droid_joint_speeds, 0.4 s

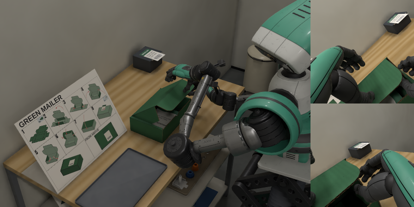R joints 22 34 -53 127 -45 -85 135, 500 -112 919, 85 28 -44, 42 -87 26, 12, tips 15 33 124, 20 62 127, 5 59 125, -12 55 122, -29 58 110. L joints 63 22 -61 121 14 -90 56, 497 -41 997, 34 -8 -94, -90 25 -35, 57, tips 15 -11 124, 21 -83 125, 4 -83 125, -12 -83 122, -28 -86 109. Torso joints 234. Base. Camera -186 1189 1954, 44 -67 -60, -84 -54 -1

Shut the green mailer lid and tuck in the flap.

[-0.14, 0.42, 0.11, 0.41, 0.28, -0.04, -0.06, 0.77, 0.001, -0.017, 0.002, 0.001, 0.003, -0.001, -0.003, 0.019, 0.001, 0.000, 0.027, 0.001, 0.002, 0.025, 0.000, -0.01, 0.00, 0.00, -0.01, 0.00, 0.01, 0.00, 0.40, 0.000, 0.000, 0.000, 0.000, 0.000, 0.000, 0.000, 0.000, 0.000, 0.000, 0.000, 0.000, 0.000, 0.000, 0.000, 0.002, 0.000, 0.000, 0.000]
